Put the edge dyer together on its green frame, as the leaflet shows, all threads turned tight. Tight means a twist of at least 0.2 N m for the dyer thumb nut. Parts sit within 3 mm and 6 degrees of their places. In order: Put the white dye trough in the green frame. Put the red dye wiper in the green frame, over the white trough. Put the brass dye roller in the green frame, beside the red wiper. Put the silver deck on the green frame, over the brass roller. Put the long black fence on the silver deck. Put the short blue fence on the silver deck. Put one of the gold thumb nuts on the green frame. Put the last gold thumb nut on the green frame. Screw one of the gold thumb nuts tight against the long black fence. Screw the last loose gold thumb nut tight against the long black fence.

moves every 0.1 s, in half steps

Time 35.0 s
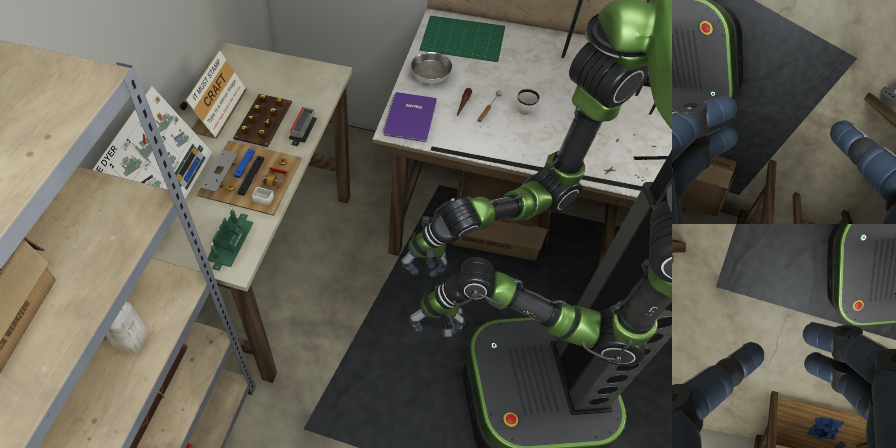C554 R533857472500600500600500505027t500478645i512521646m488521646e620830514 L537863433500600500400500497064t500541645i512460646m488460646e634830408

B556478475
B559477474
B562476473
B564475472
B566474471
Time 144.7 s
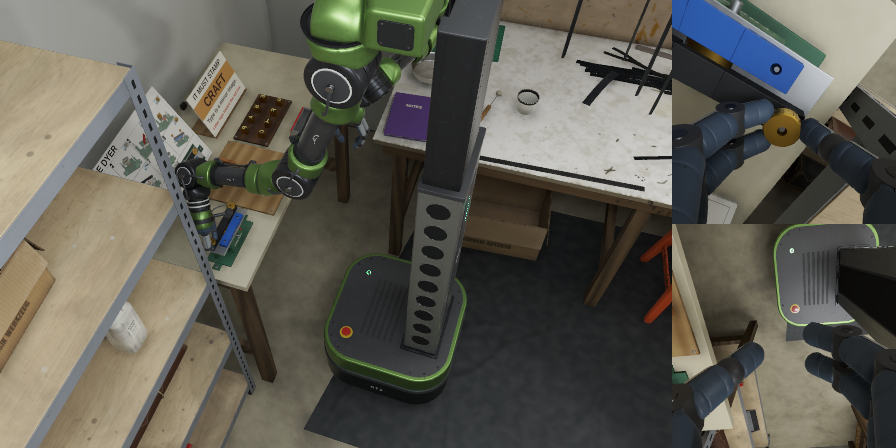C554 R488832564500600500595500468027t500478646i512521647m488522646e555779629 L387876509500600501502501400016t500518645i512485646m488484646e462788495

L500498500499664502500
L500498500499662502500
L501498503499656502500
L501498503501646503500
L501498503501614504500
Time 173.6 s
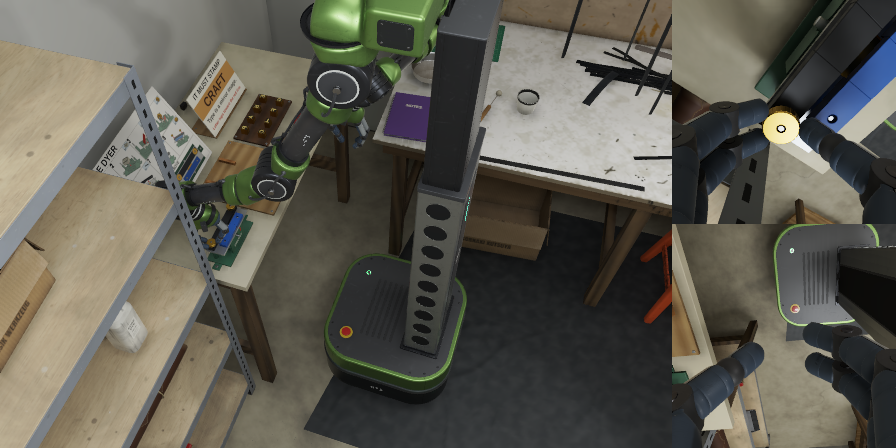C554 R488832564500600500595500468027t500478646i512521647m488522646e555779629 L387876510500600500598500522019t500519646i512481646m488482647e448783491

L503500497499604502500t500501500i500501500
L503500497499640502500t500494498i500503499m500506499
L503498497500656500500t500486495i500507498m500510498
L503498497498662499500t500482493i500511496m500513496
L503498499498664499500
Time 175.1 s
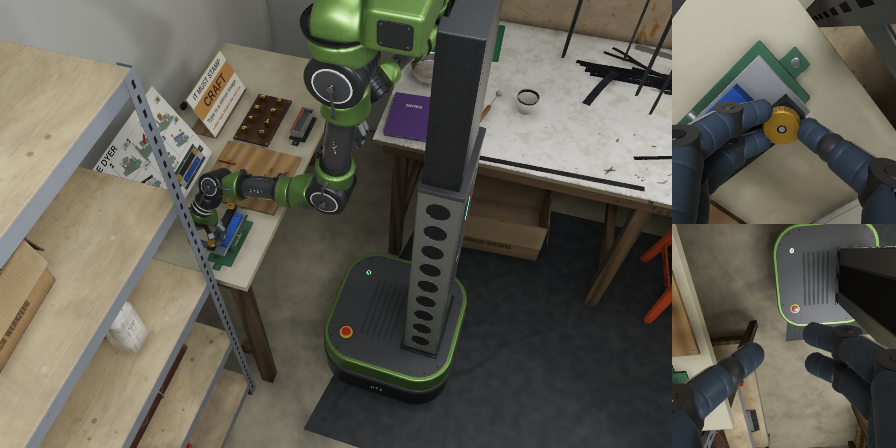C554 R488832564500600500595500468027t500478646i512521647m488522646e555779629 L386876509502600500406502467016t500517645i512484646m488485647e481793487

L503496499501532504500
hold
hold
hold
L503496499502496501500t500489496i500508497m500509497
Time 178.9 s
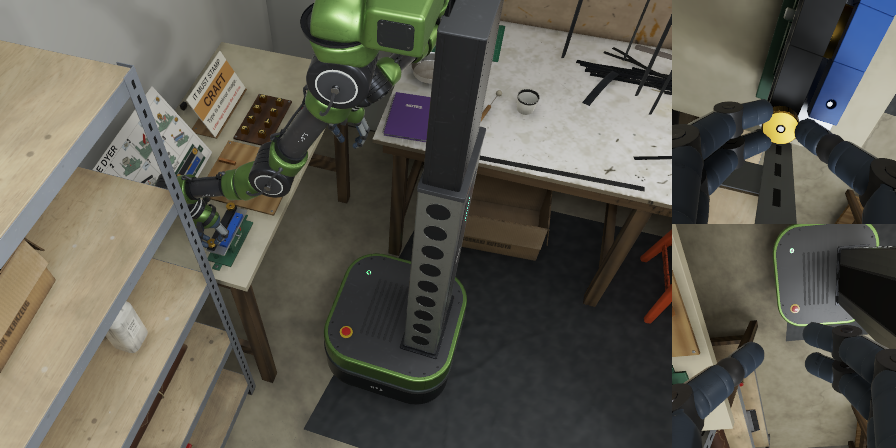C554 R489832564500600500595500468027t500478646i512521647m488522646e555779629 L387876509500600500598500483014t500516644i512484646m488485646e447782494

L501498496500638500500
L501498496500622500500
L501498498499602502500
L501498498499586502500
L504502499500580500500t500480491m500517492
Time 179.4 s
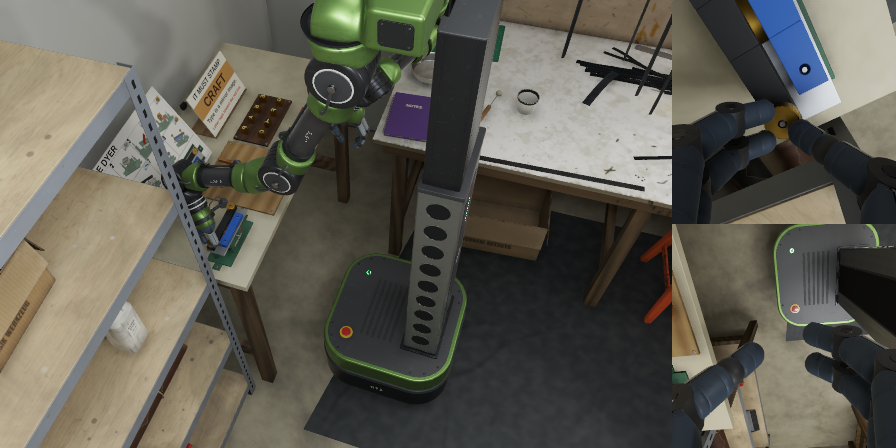C554 R489832564500600500595500468027t500478646i512521647m488522646e555779629 L387875509500600500560500420008t500512642i512485645m488488645e453785497

L504504499500578500500
L504504499500578500500t500481491m500517492
L505504498500578500500
L505504498500578500500
L505506498500578500500
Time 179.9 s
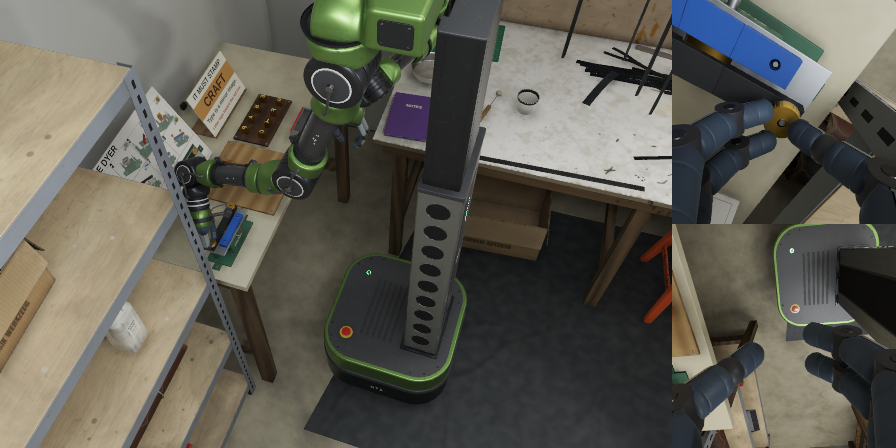C554 R488832564500600500595500468027t500478646i512521647m488522646e555779629 L386875509500600500512500401007t500511642i512485646m488488645e461788496

L507506498500578500500
L507506498500578500500
L507506498500580500500
L507506498501580498500
L510506497501570498500
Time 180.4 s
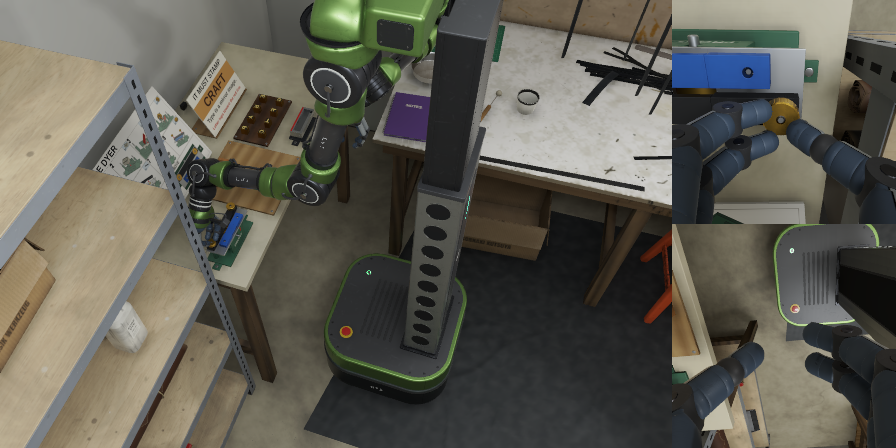C554 R488832564500600500595500468027t500478646i512521647m488522646e555779629 L385875509499600500455499411006t500511642i512483646m488490645e470791492

L510508497501548498500
hold
hold
hold
hold
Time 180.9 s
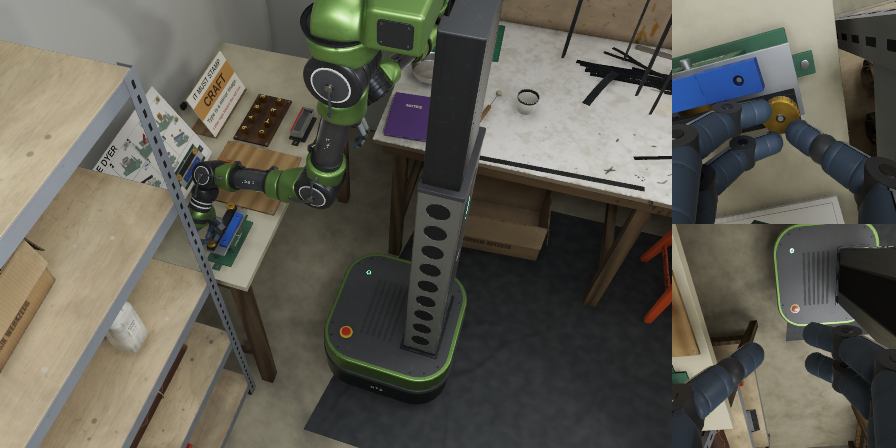C554 R488832564500600500595500468027t500478646i512521647m488522646e555779629 L385875510500600500438500422005t500510642i512483646m488493644e473791491

Lt500485492i500518493m500510494
Lt500494497i500510496m500502497
Lt500508502i500499500m500490501
Lt500515504i500493501m500484502
Lt500517504i500492501m500481503
L513506494t500513503i500493501m500479504
L507502498502500501500t500504501
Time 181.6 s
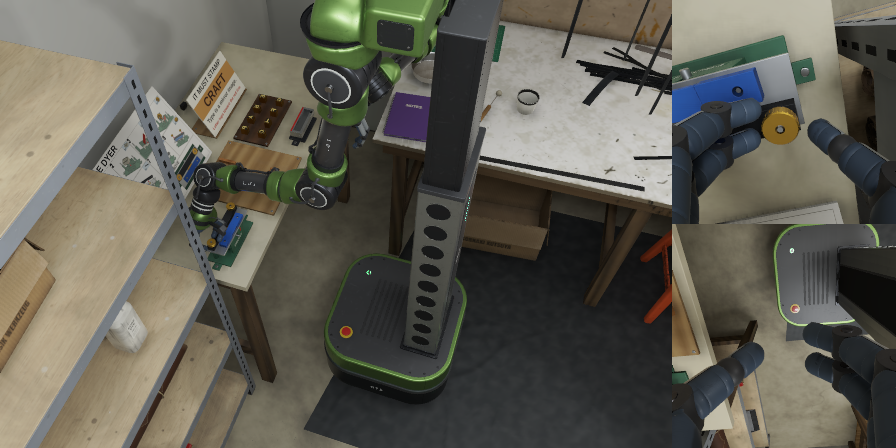C554 R489832564500600500595500468027t500478646i512521647m488522646e555779629 L387876509500600500437500422034t500526645i512476646m488474647e474792491

Li500499500m500497500
L500500500502488501500i500501500m500503500
L501500498500460500500
L503500499500430500500
L504500499500410500500
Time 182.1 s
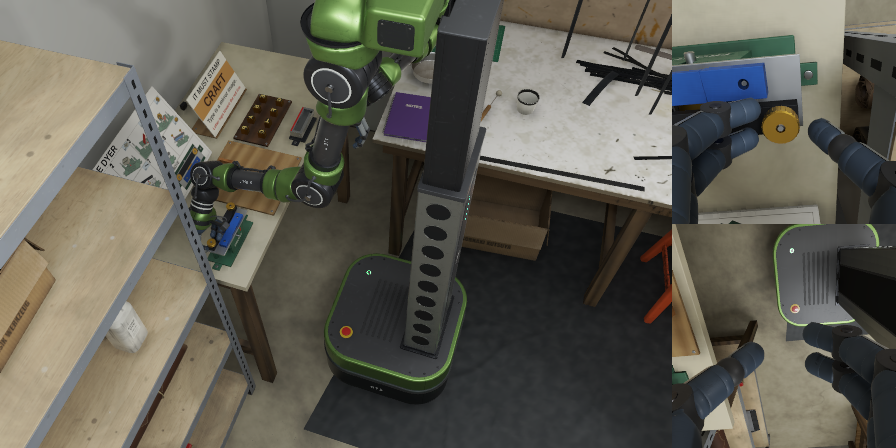C554 R488832564500600500595500468027t500478646i512521647m488522646e555779629 L387876509500600500456500410032t500525646i512476646m488475647e472791492

L504500499500414500500
L503500497500440500500
L503500497498468499500
hold
hold
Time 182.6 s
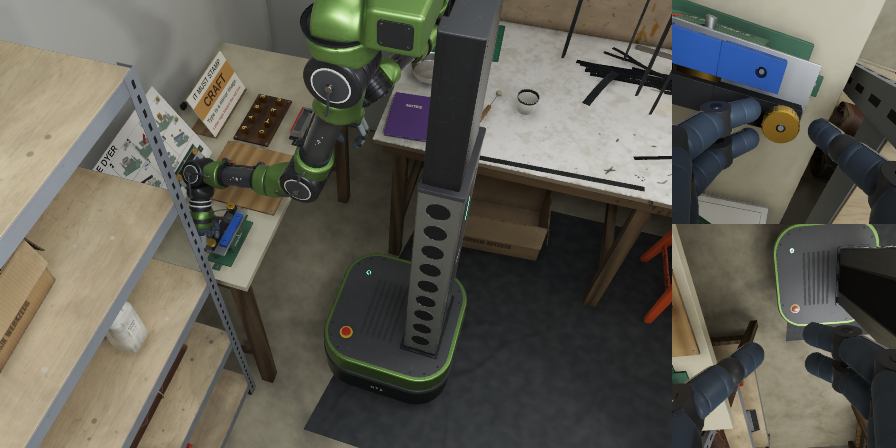C554 R488832564500600500595500468027t500478646i512521647m488522646e555779629 L387876509500600500488500401032t500525646i512476646m488476647e465789495

L503500499500500500500
Lt500497500i500502500m500503500
Lt500495500i500504500m500505500
Lt500495500i500504500m500505500
Lt500495500i500504500m500505500
Lt500495500i500504500m500505500
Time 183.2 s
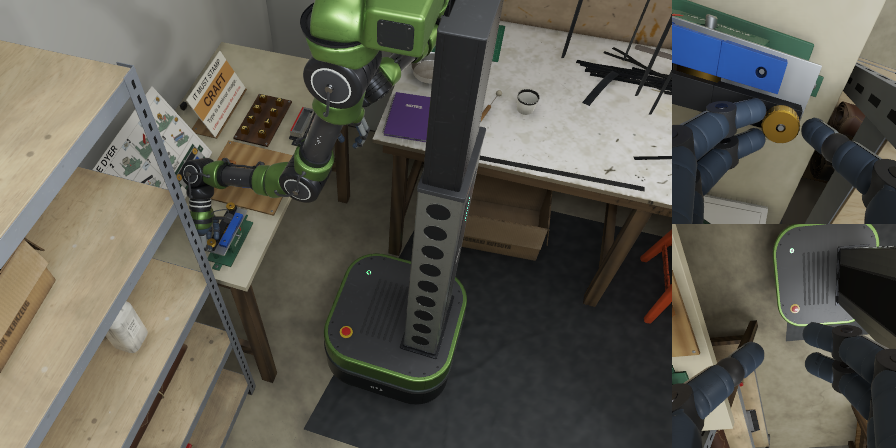C554 R488832564500600500595500468027t500478646i512521647m488522646e555779629 L387876509500600500488500401023t500520646i512480646m488481647e465789495

Lt500495500i500504500m500505500
Lt500495500i500504500m500501500
Lt500499499i500500501m500502499
L503500499t500491496i500506498m500508497
Lt500481491i500514495m500516494
L503500499500502500500t500473485i500521490m500523490
L503500499500518500500t500474486i500520491
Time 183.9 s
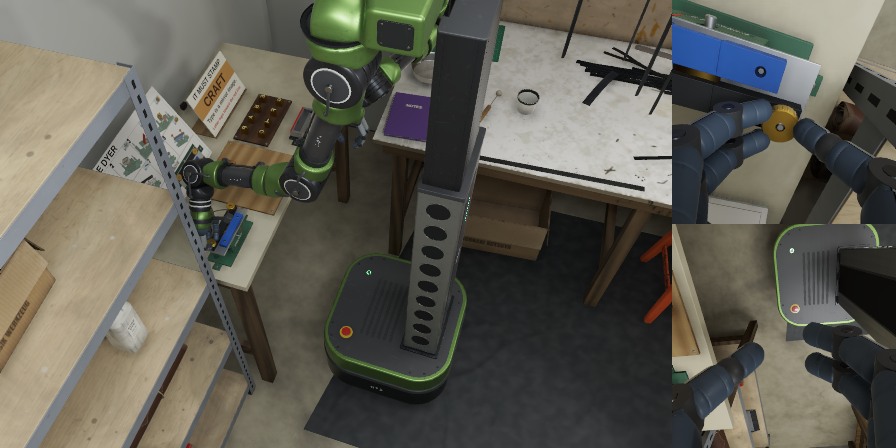C554 R488832564500600500595500468027t500478646i512521647m488522646e555779629 L387876509500600500488500401014t500515644i512483646m488483647e465789495

L502500501500542500500t500476488
L503506499500562500500t500482491i500517493m500518492
L503506499500572500500t500481491i500518493m500519492
L503506499500576500500
L504506499500578500500
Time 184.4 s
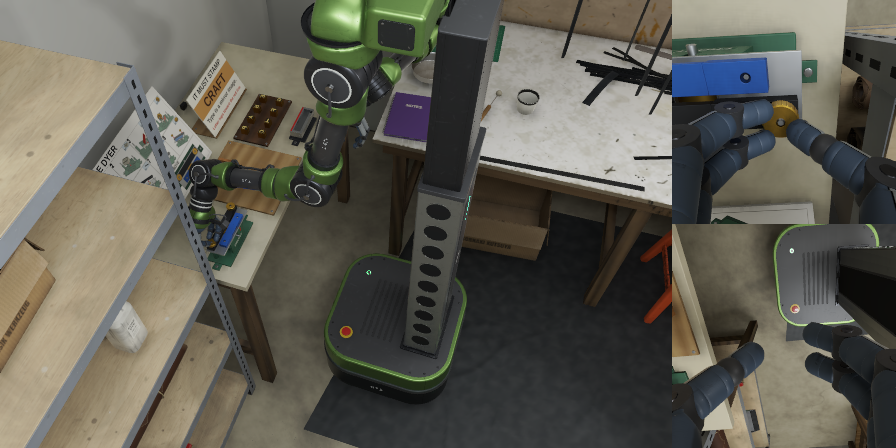C554 R489832564500600500595500468027t500478646i512521647m488522646e555779629 L386875509500600500450500414007t500510642i512484646m488488646e471791492

L504508499500580500500
L507508498500578500500
L508508496500560500500
L508508494500538500500
hold
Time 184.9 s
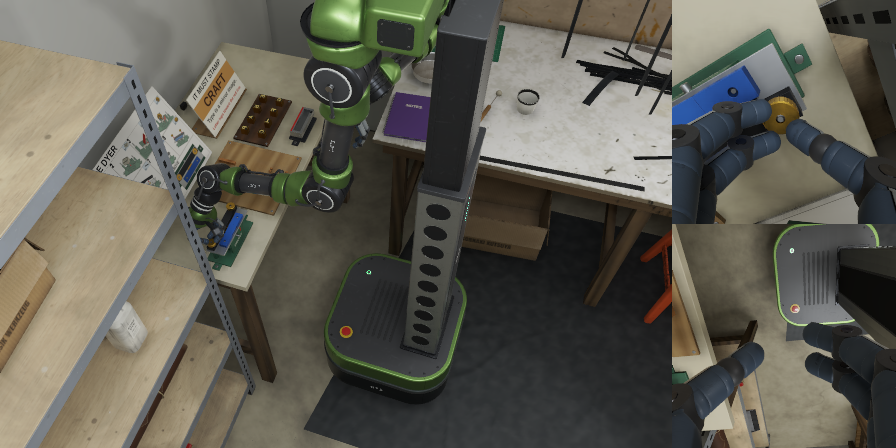C554 R488832564500600500595500468027t500478646i512521647m488522646e555779629 L386875510499600500420499440006t500510642i512483646m488491645e478792489

hold
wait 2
L509506493t500483491i500519492m500512493
L509504493t500493497i500511496m500504497
L509502493t500507502i500500499m500492500
L509500493499502497500t500514503i500494500m500486501
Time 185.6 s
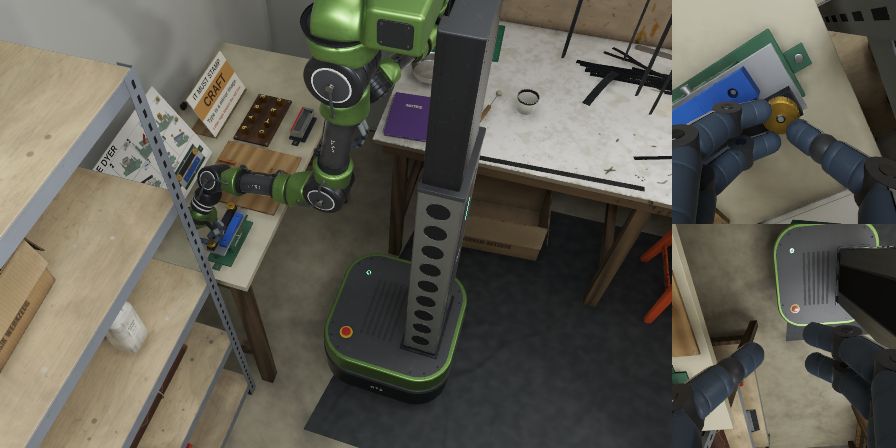C554 R488832564500600500595500468027t500478646i512521647m488522646e555779629 L386875510499600500419499442006t500510642i512483646m488491645e478792489

L509490493t500515504i500493501m500484502
L506480496t500514503i500493501
L503470499t500505501i500497501m500495501
L500470500t500501500m500499500
L500478500t500498500i500501500m500501500
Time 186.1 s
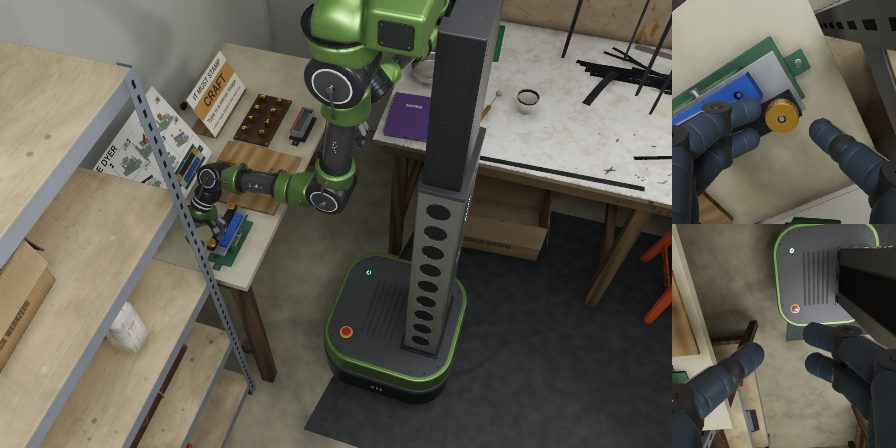C554 R489832564500600500595500468027t500478646i512521647m488522646e555779629 L387871509500600500418500442033t500526646i512476647m488476647e480792488

hold
L503496499
hold
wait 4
L500502500
hold
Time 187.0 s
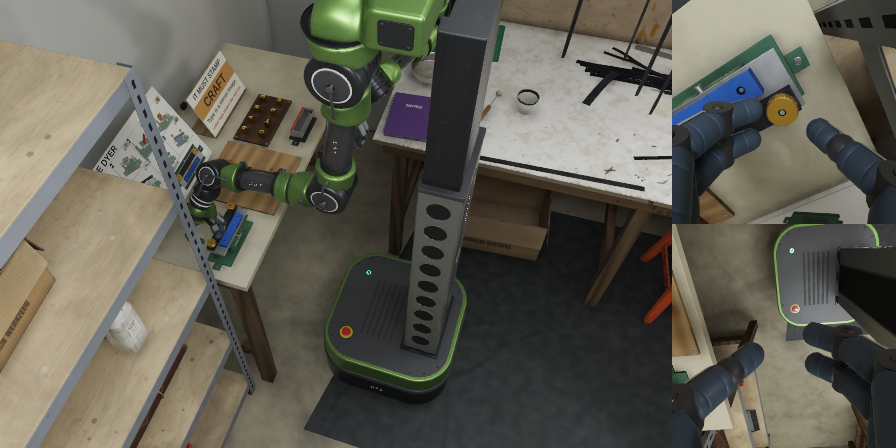C554 R488832564500600500595500468027t500478646i512521647m488522646e555779629 L386870509500600500418500442030t500524646i512477647m488477646e480793488

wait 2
L503500499
hold
L502500501500492500500t500499500i500501500m500501500
L503500503500478500500
L505500510500454500500
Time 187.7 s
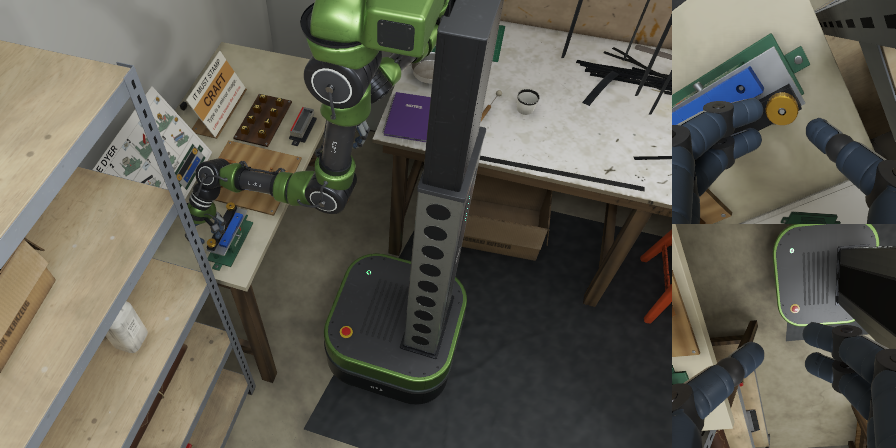C554 R489832564500600500595500468027t500478646i512521647m488522646e555779629 L386870510500600500420500439029t500524646i512478647m488478646e479792488

L509500516500428500500
L510500520500406500500
L511498523500394500500
L511498523500388500500
L510498525500386500500
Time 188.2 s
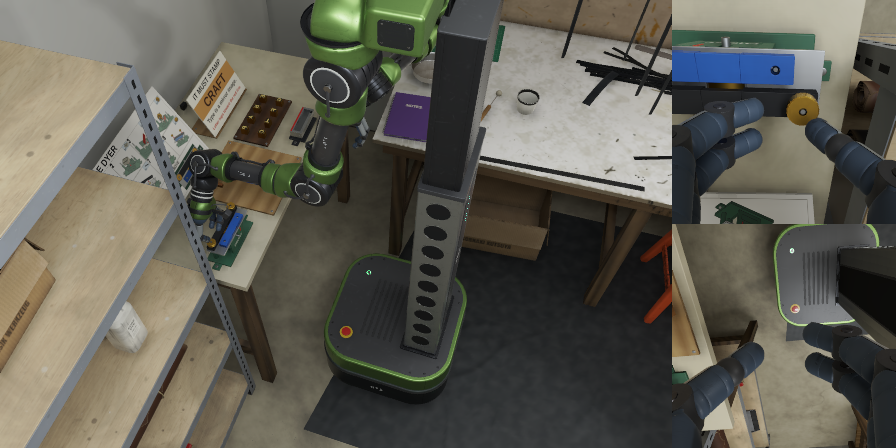C554 R488832564500600500595500468027t500478646i512521647m488522646e555779629 L388870514500600501469501405028t500523646i512478647m488478646e470790494

L510498525500386500500
L510498525498386499500
L511498523503388503500
L512498521511390510500
L514500520519392519500
